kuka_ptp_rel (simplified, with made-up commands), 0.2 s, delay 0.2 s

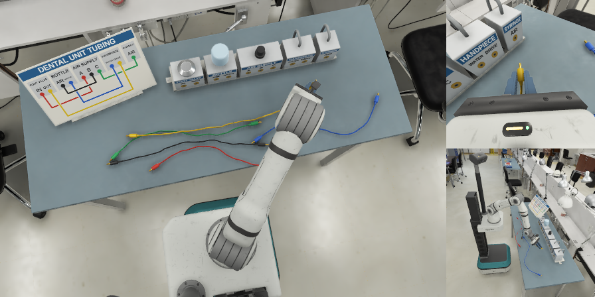R joints 37 51 113 6 -36 -2, 572 -399 78, 59 -52 -61, -66 -75 0, 14. Torso joints 524. Base. Camera 108 18 1367, 21 -3 -98, -16 -99 0

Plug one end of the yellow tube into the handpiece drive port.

PTP_REL {A1 2.29, A2 1.04, A3 -2.91, A4 -15.45, A5 0.72, A6 6.96}
GRIP(0.1)
